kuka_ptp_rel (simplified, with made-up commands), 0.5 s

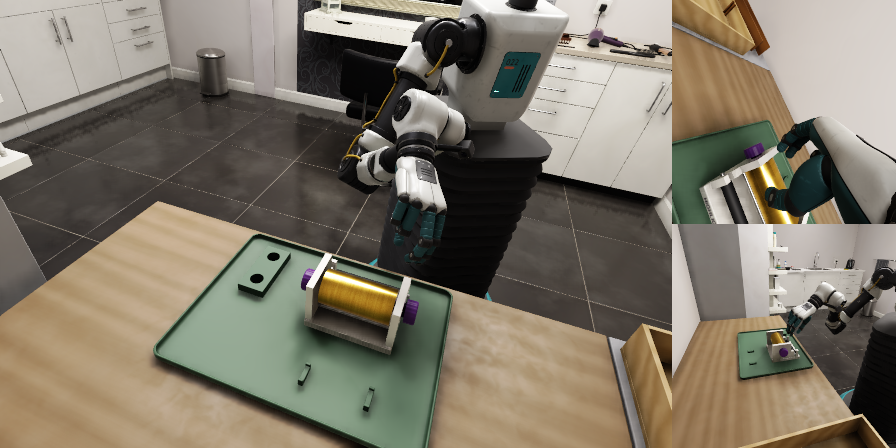R joints 21 30 130 12 -89 5, 507 -356 140, 26 -29 -92, 96 8 25, 46, tips 15 16 124, 24 77 125, 7 77 126, -10 41 66, -21 40 59. Torso joints 240. Base. Camera 952 -566 538, -78 16 -61, 14 99 7

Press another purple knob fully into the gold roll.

PTP_REL {A1 11.96, A2 -4.60, A3 -10.10, A4 11.77, A5 -8.26, A6 -21.14}
SET_little({little_x 0.3, little_y -1.0, little_z 1.5})
